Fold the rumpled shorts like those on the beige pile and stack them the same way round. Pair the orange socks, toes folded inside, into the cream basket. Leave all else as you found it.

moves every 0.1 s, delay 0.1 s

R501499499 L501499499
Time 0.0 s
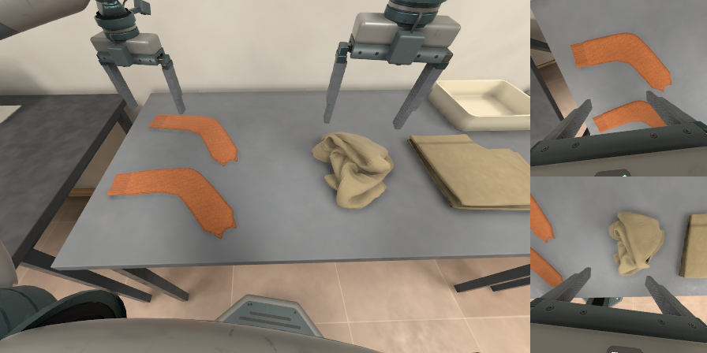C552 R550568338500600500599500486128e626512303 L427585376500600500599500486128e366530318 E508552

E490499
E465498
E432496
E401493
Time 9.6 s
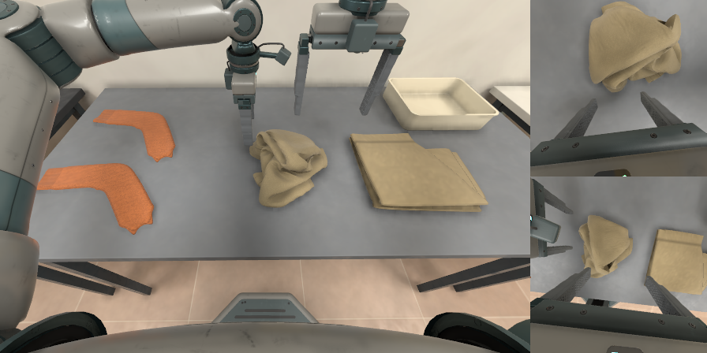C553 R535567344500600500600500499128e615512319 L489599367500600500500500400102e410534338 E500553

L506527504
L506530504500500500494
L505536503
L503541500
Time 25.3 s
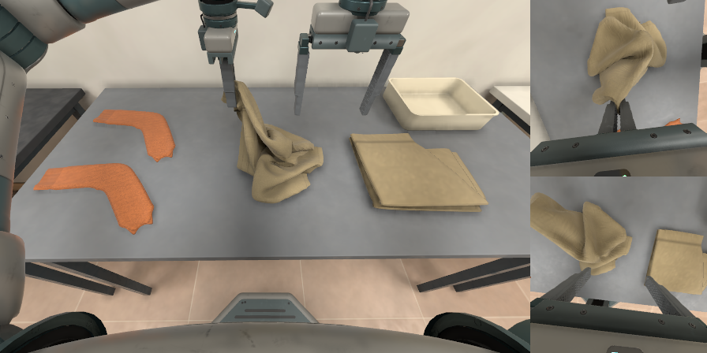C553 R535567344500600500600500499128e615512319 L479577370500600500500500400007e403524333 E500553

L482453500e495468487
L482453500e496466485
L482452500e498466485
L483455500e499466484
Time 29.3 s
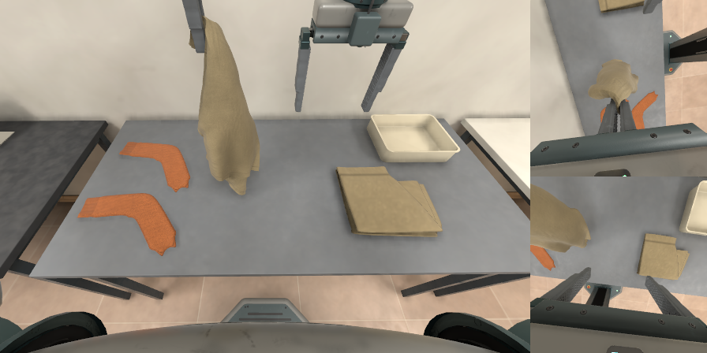C553 R535565344500600500600500499128e615511319 L468548370500600500500500400007e401503323 E500553

R500475499e499477502 L500474499e503477502
R500475499e499477502 L500474498e502477502
R500474499e499476502 L500473498e502476502
R500474498e499476502 L500473498e502476502
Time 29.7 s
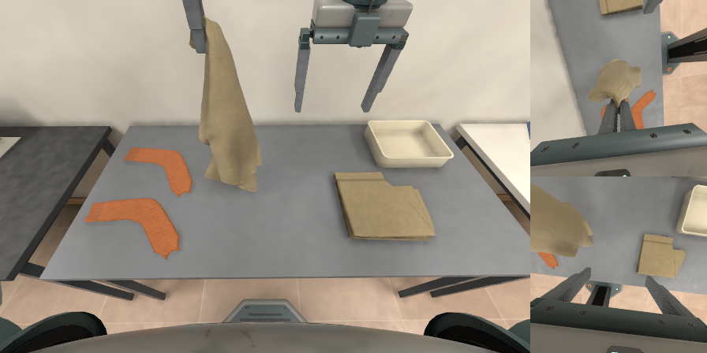C553 R535565344500600500600500499128e615511319 L468548370500600500500500400007e401503323 E500553

R500473498e499475501 L500472498e503476502
R500474498e499477501 L500474498e503477502
R500475499e499478502 L500475498e503478502
R500476499e499478502 L500475498e502477502
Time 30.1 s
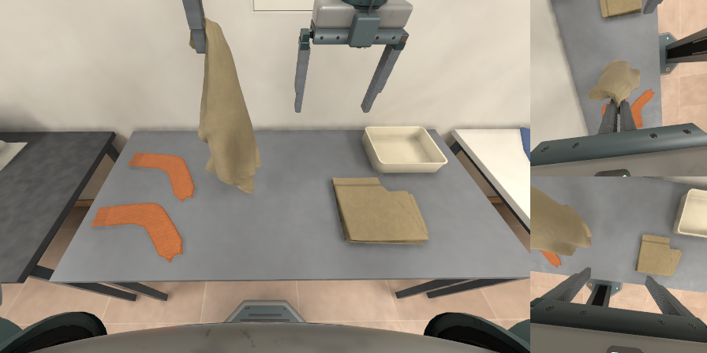C553 R535565344500600500600500499128e615511319 L468548370500600500500500400007e401503323 E500553

R500474499e499476502 L500473499e503476502
R500474498e499476502 L499472499e503476502
R499473498e499476502 L499472498e503476502
R499474498e499476502 L500473498e502476502
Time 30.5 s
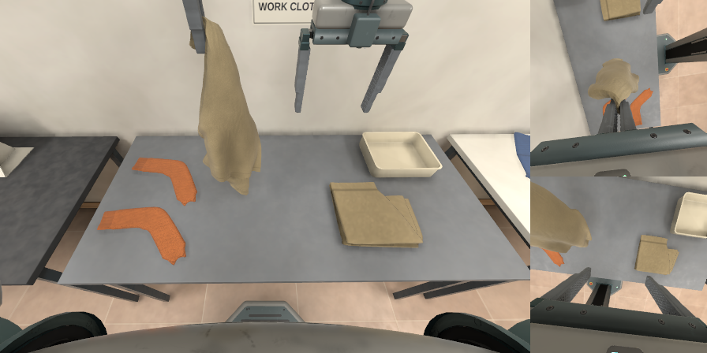C553 R535566344500600500600500499128e615511319 L468548370500600500500500400007e401503323 E500553

R500473498e499475502 L500472498e503475502
R500474498e499476502 L500473498e503475502
R500474499e499476502 L500473498e503476502
R500475499e499477502 L500475498e502477502
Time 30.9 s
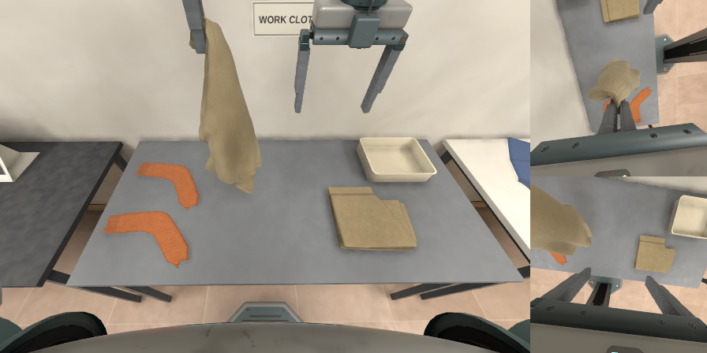C553 R535566344500600500600500499128e615511319 L468548370500600500500500400007e401503323 E500553

R500478499e499478502 L500477498e502478503
R500482498e500481502 L500482498e501481503
R500487498e499487502 L500486498e501487503
R500491498e499493502 L500490499e502493503
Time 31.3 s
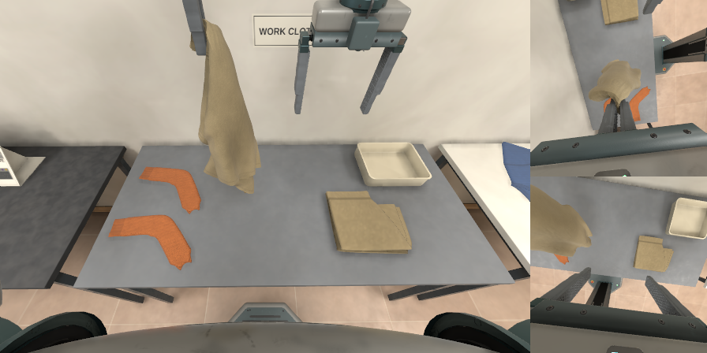C553 R535567344500600500600500499128e615512319 L468549370500600500500500400007e400503323 E500553

L500494499e503498502
hold
hold
hold
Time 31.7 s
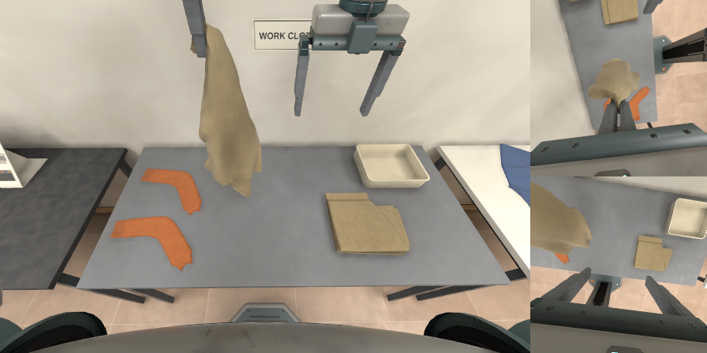C553 R535568344500600500600500499128e615512319 L468550370500600500500500400007e400504323 E500553

hold
hold
hold
hold
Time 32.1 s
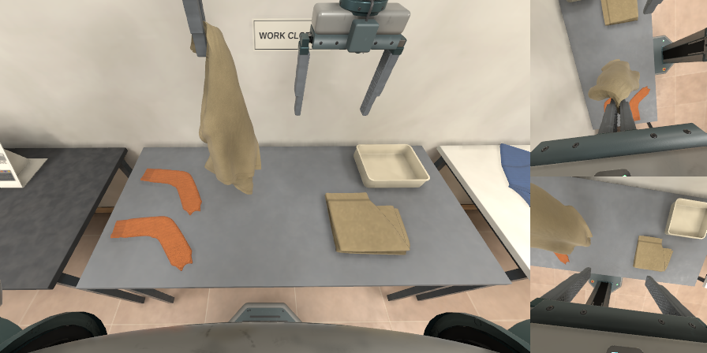C553 R535567344500600500600500499128e615512319 L468549370500600500500500400007e400504323 E500553

hold
E506492
E517476
E524465
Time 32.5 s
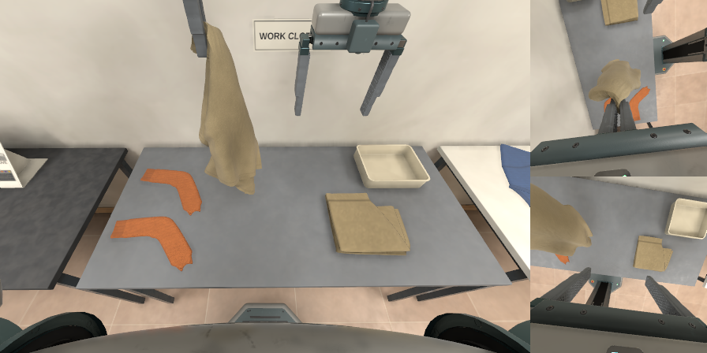C553 R536567344500600500600500499128e616512318 L469550370500600500499500400007e401504324 E500552

E521470
hold
hold
hold
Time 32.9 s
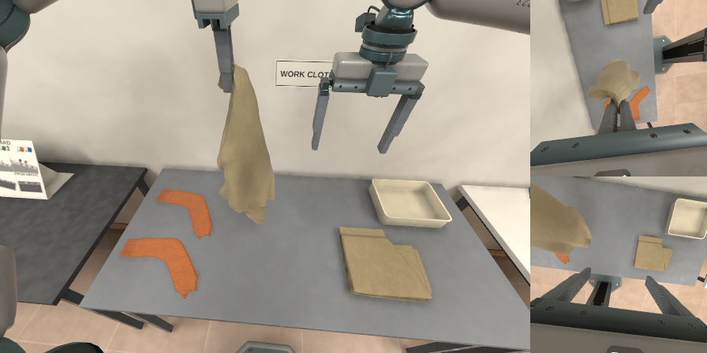C546 R545570339500600500600500490128e623515306 L481552371500600500491500400007e409506330 E505545

hold
hold
hold
hold
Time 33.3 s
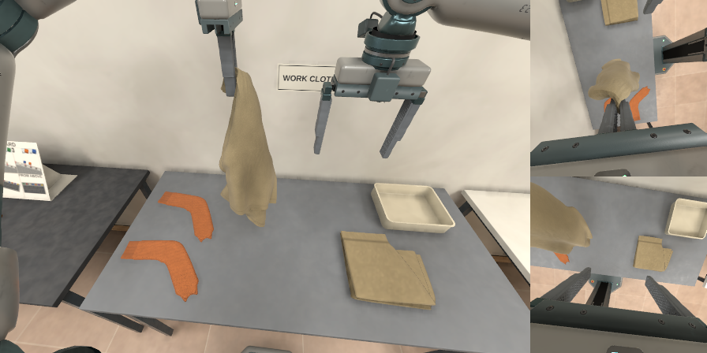C545 R546570338500600500599500490128e623515305 L482552371500600500490500401007e409506331 E506545

hold
hold
hold
hold
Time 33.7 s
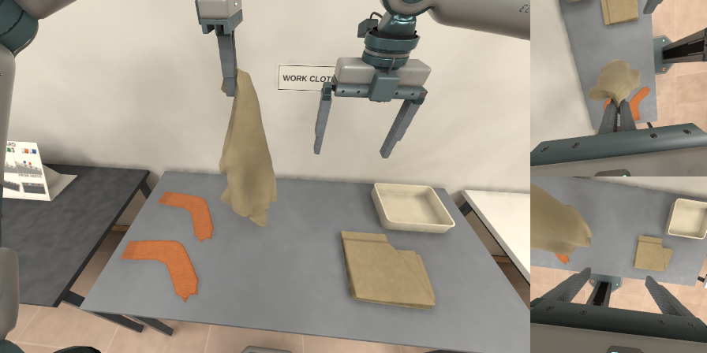C545 R546570338500600500599500490128e623515305 L482552371500600500490500401007e409506331 E506545

hold
hold
hold
hold
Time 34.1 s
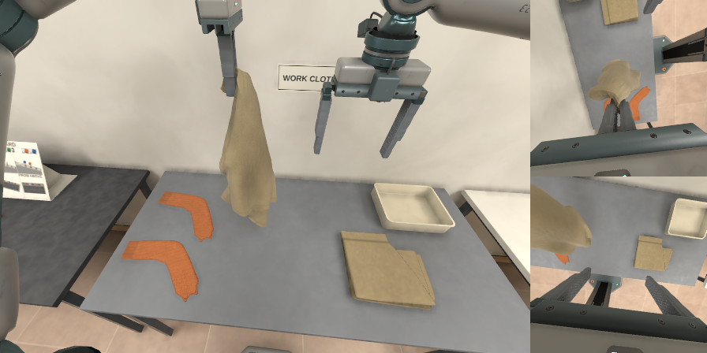C545 R546570338500600500599500490128e623515305 L482552371500600500490500401007e409506331 E506545

hold
hold
hold
hold
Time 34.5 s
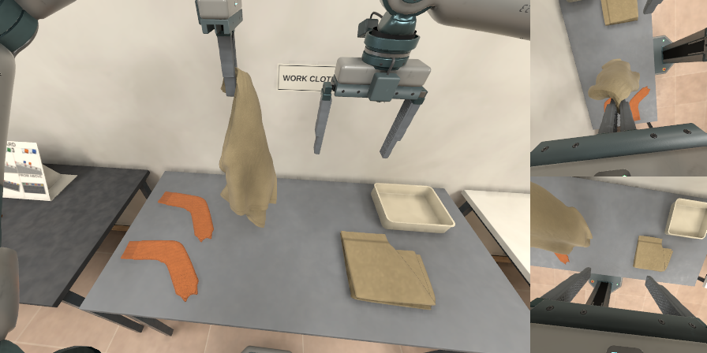C545 R546570338500600500599500490128e623515305 L482552371500600500490500401007e409506331 E506545

hold
hold
hold
hold
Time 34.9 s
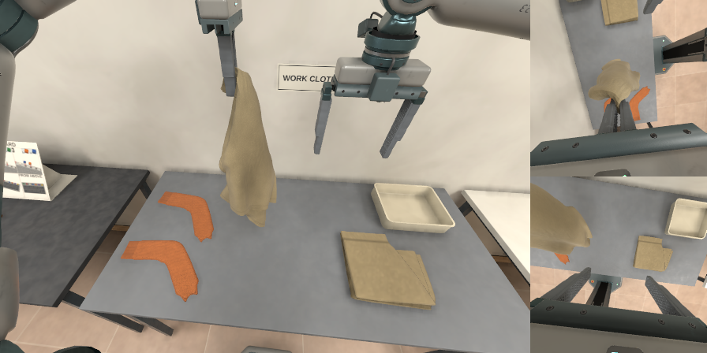C545 R546570338500600500599500490128e623515305 L482552371500600500490500401007e410506331 E506545

hold
hold
hold
hold
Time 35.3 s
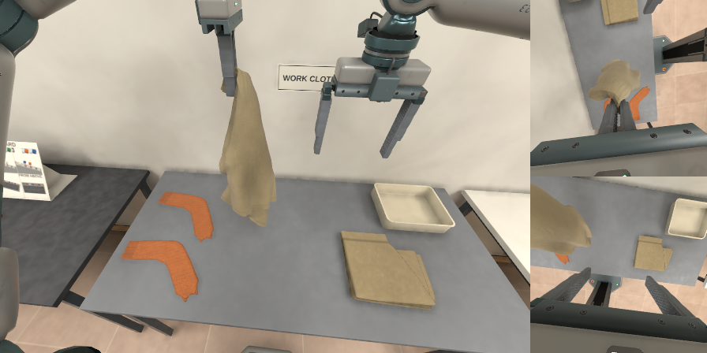C545 R546570338500600500599500490128e623515305 L482552371500600500490500401007e410506331 E506545

hold
hold
hold
hold
hold
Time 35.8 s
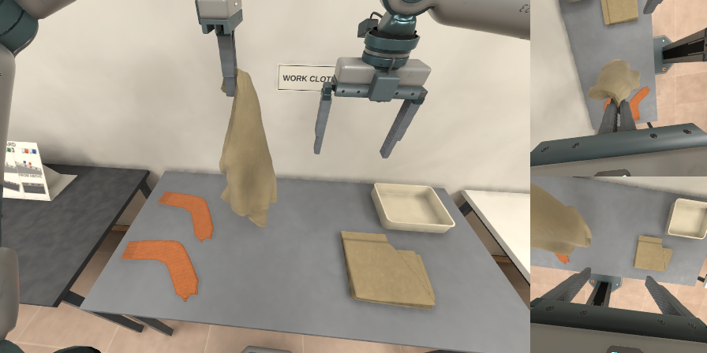C545 R546570338500600500599500490128e623515305 L482552371500600500490500401007e410506331 E506545

hold
hold
hold
L501498500500492500500
L503498501500485500500
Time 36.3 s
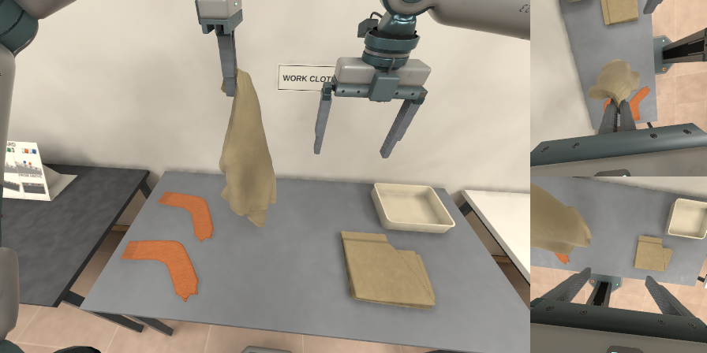C545 R546570338500600500599500490128e623515305 L482552371500600500490500401007e410506331 E506545

L504498502500479500500
L505499503500478500500
L505499503500477500500
L505498503500477499500e509495501
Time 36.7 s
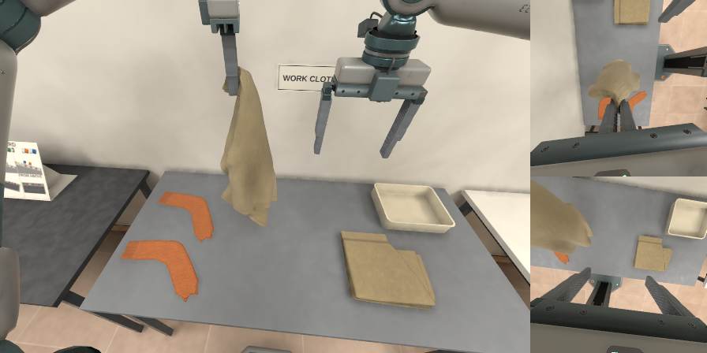C545 R546570338500600500599500490128e623515305 L483552372500600500511500401007e411505331 E506545

L505498503500477499500e509494500
L505498503500477500500
L505498503500477500500
L505498503500477500500
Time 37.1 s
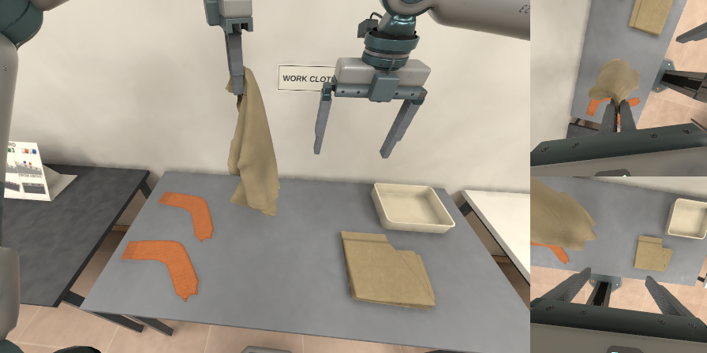C545 R546570338500600500599500490128e623515305 L485552374500600500537500407007e414503331 E506545

L505499503500477499500
R499499499 L505499503500477499500
L504498503501477500500
L504498503501477500500e510495500
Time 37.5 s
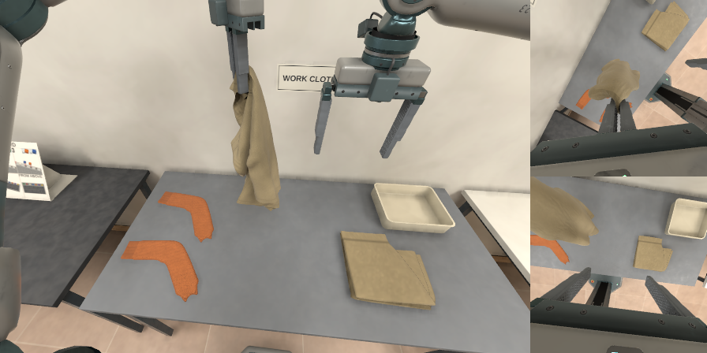C545 R546570338500600500599500490128e623515305 L487552375500600500559500419007e416502331 E506545

L504498503500477500500e510495500
L505498503500478499500e510495500
L505498503500478499500
L505498503501477500500
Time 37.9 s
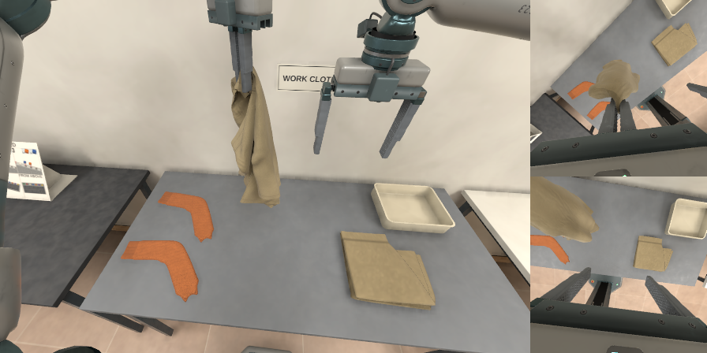C545 R546570338500600500599500490128e623515306 L488552377500600500581500441007e419500330 E506545

L505498503501477500500
L505498503500477500500
L505499503500477499500
L505499503500477500500
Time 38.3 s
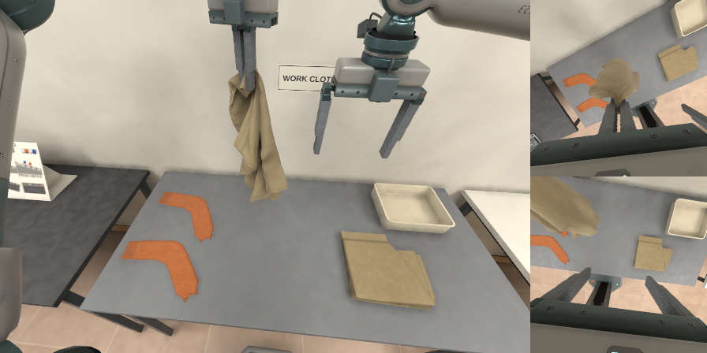C545 R546570338500600500599500490128e623515306 L490552379500600500594500465007e421499330 E506545

L504499503501477500500
L504498503501477500500e512496500
L504498503501477500500e511496500
L505498503500477499500e512496500
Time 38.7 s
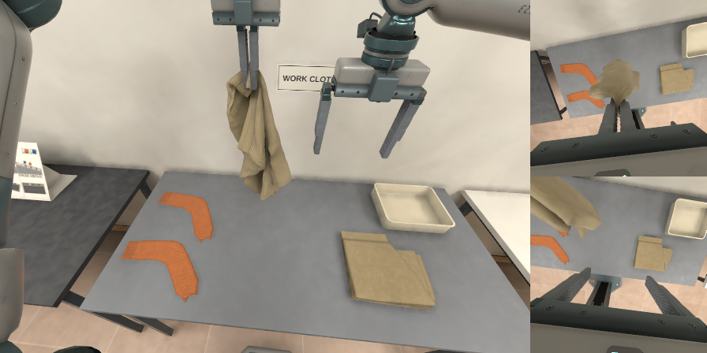C545 R546570338500600500599500490128e623515305 L492552380500600500600500492006e424498330 E506545

L505498503500477499500
L504498503501478500500
L504498503501478500500
L504498503501477500500
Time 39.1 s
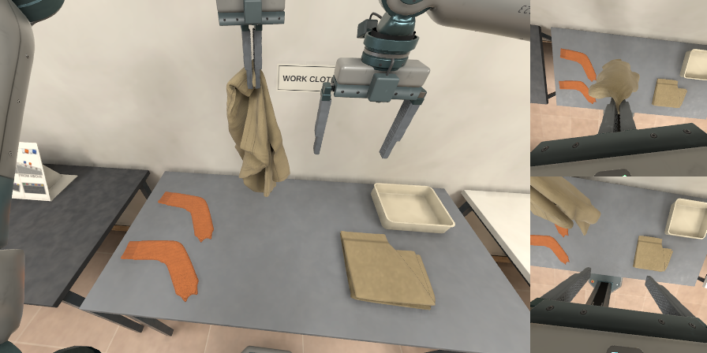C545 R546570338500600500599500490128e623515306 L494552382500600500598500519006e427496329 E506545

L505498503500477500500
L504499503500477500500
L504499503500477500500e513498500
L504499503501477500500
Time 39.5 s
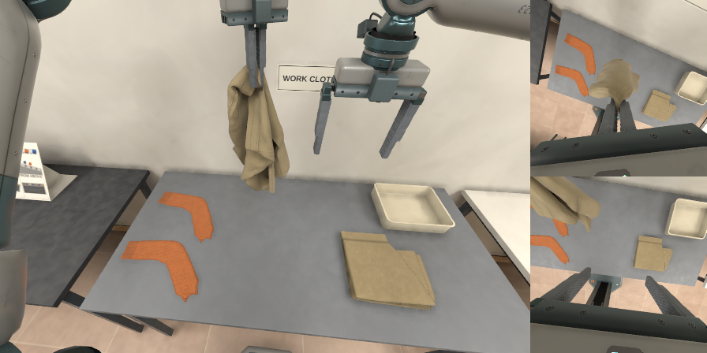C545 R546570338500600500599500490128e623515306 L496552384500600500589501545006e430495329 E506545

L505498503501477500500
L504497503501477500500
L504498503501478499500
L504498503501479500500
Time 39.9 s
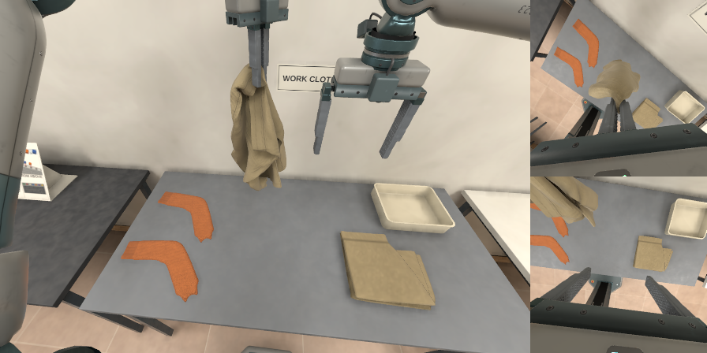C545 R546570338500600500599500490128e623515306 L497552385500600500574501568006e434494329 E506545

L503498502501485500500
L501498500500492500500
hold
hold
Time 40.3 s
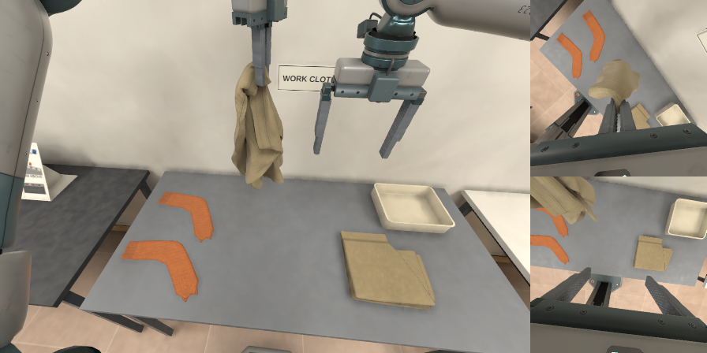C545 R546570338500600500599500490128e623515305 L499552387500600500559500581006e436494329 E506545

hold
hold
hold
L500499497
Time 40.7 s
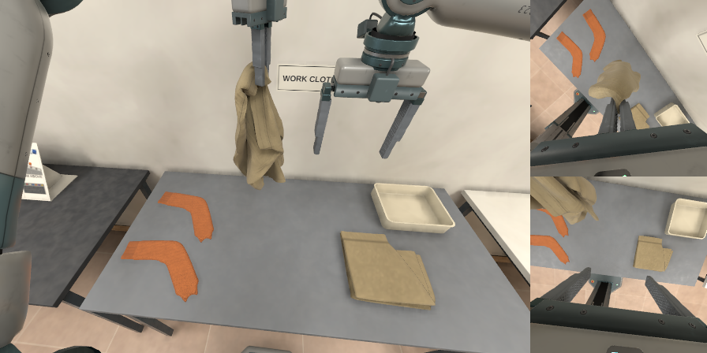C545 R546570338500600500599500490128e623515306 L499552387500600500559500581006e436494329 E506545

hold
hold
hold
L499498498
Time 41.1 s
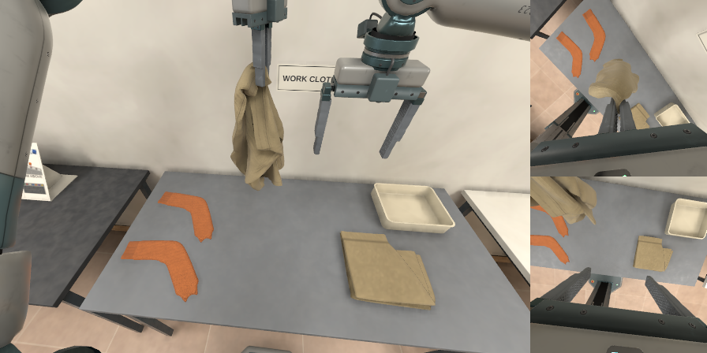C545 R546570338500600500599500490128e623515306 L499552386500600500559500581006e436494329 E506545

hold
hold
hold
hold
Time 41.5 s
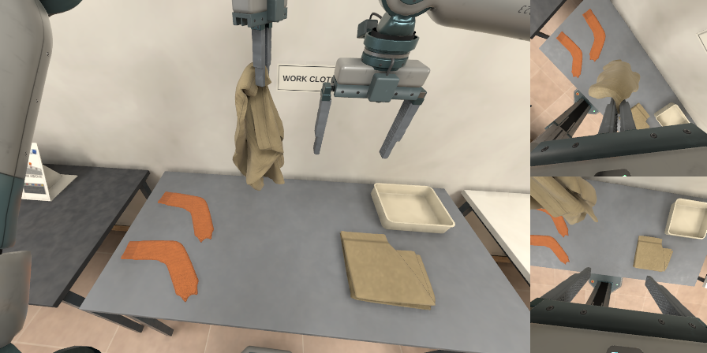C545 R546570338500600500599500490128e623515306 L499552386500600500559500581006e436494329 E506545

hold
hold
hold
hold
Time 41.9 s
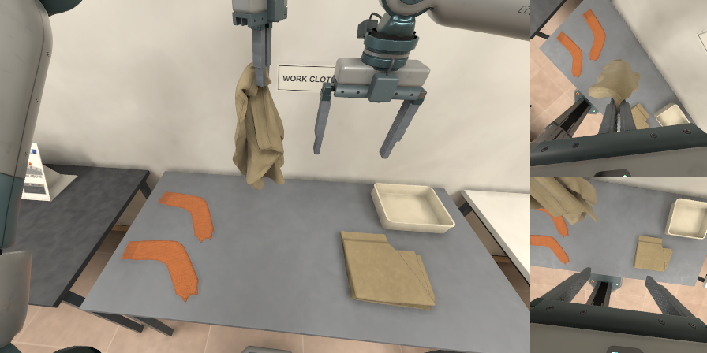C545 R546570338500600500599500490128e623515306 L499552386500600500559500581006e436494329 E506545

hold
hold
hold
hold
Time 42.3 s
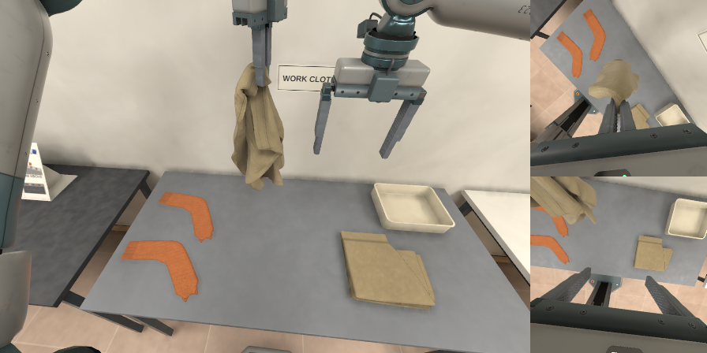C545 R546570338500600500599500490128e623515306 L499552386500600500559500581006e436494329 E506545

hold
hold
hold
hold
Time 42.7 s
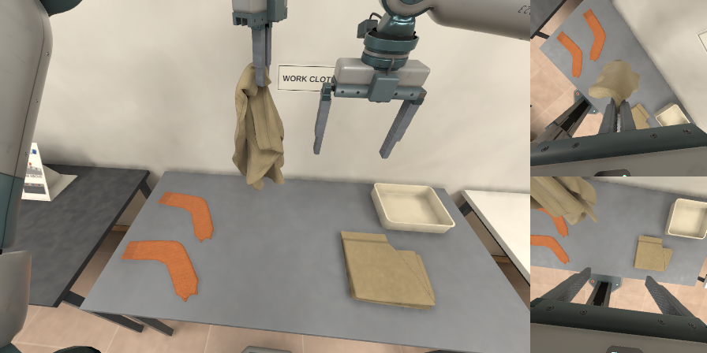C545 R546570338500600500599500490128e623515306 L499552386500600500559500581006e436494329 E506545

hold
hold
hold
hold
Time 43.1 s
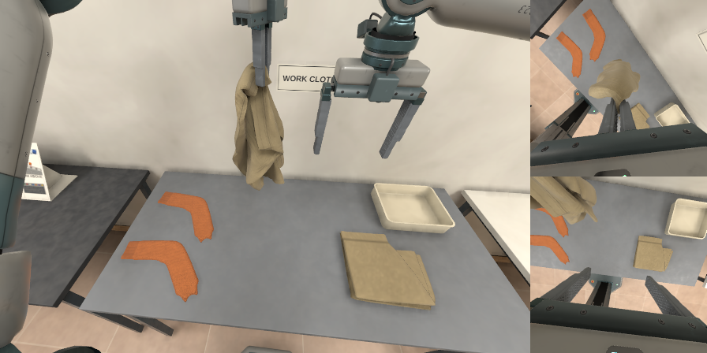C545 R546570338500600500599500490128e623515306 L499552386500600500559500581006e436494329 E506545

hold
hold
hold
hold
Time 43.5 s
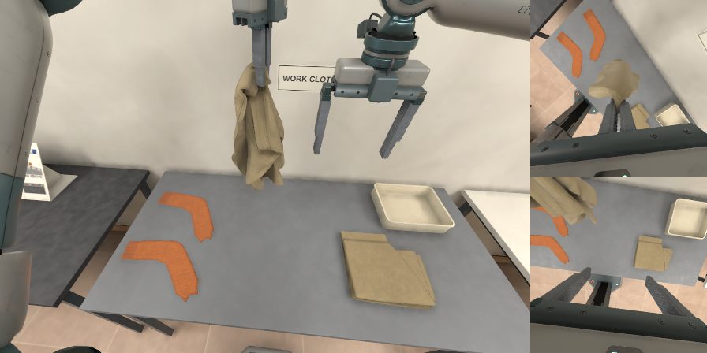C545 R546570338500600500599500490128e623515306 L499552386500600500559500581006e436494329 E506545

hold
hold
hold
hold
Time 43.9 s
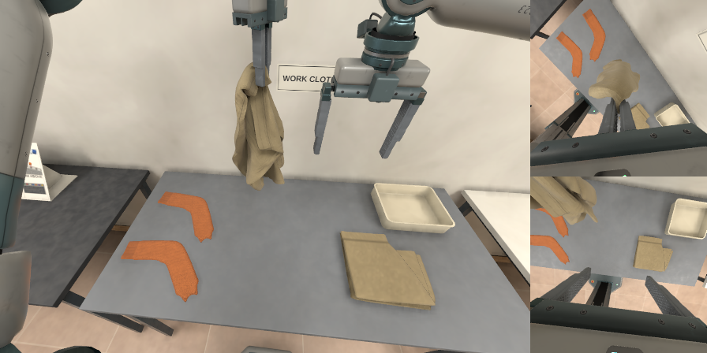C545 R546570338500600500599500490128e623515306 L499552386500600500559500581006e436494329 E506545

hold
hold
R495503505505498500493 L499500501500495500500
R490507512510497501487 L500502503501489500500
R486510517514496501500 L501505505501486500500e511503503
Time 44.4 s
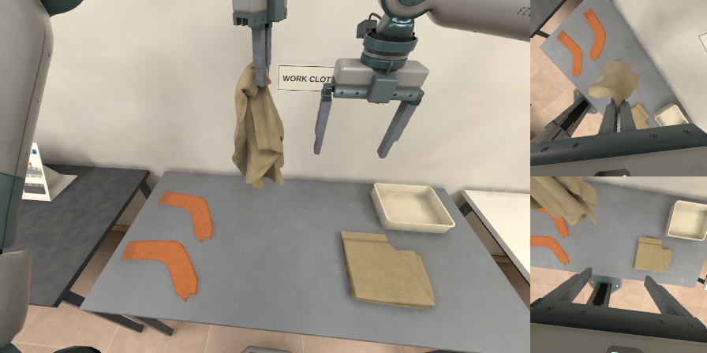C545 R545571339500600503600500491115e623515306 L499553387500600499556500583006e436494329 E506545

R485511519515495501493 L501505506501485500500e512503503
R485511519516495501500 L501505506500485500500e513504503
R485511519516495501493 L501504506500484500500
R485510519516495502500 L501505507501484500500
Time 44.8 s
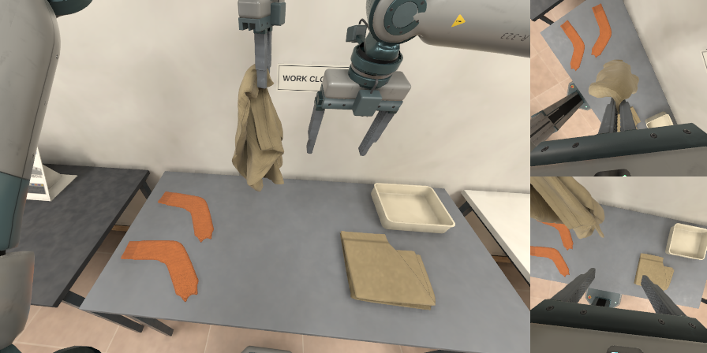C545 R540575346498598520600502496101e622516307 L500555389500600499541501591006e438494329 E506545

R485510519516495502493 L501505506501484500500
R485510519516495501500 L501505506501485500500
R485510519516495501494 L501505506501485500500
R484510519515495501500 L501505506501485500500
